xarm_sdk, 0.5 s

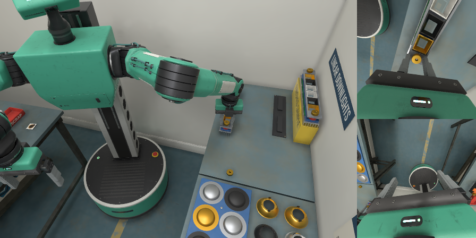R 577 39 1115, 0 0 -100, 0 -100 0, 110. L 183 625 868, 0 0 -100, 11 99 0, 35. Base. Camera 880 430 1633, -69 -2 -72, 3 100 -6
right.set_servo_cartesian([577.1, 39.0, 1114.7, 179.9, 0.1, 0.0])
right.set_gripper_position(850)
left.set_servo_cartesian([183.0, 624.7, 868.4, 179.8, 0.2, 173.5])
left.set_gripper_position(268)
base.move(0.0, 0.0, 0.0)

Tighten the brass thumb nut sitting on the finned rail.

right.set_servo_cartesian([576.8, 38.9, 1114.6, 179.8, 0.1, -0.1])
left.set_servo_cartesian([182.5, 624.8, 867.9, 180.3, -0.2, 240.5])
